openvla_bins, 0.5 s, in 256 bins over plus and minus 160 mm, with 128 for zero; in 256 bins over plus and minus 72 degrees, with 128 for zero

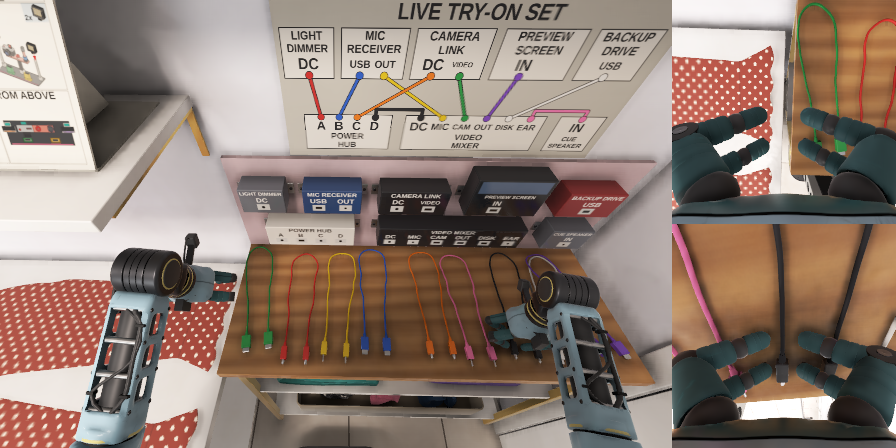R 400 268 667, 0 67 74, 99 11 -10, 23, tips 19 -19 109, 19 20 109, -19 20 109, -19 -20 109. L -270 143 626, 0 33 94, 100 0 0, 28, tips 19 22 109, 19 -22 109, -19 -22 109, -19 22 109. Base. Head 0 49. Camera 671, 0 -66 -75

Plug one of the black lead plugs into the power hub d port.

128 128 128 128 128 128 30 128 133 127 128 124 128 128 124 128 128 132 128 128 128 128 128 128 128 63 128 128 128 128 128 128 128 128 128 128 128 128 128 128 128 128 128
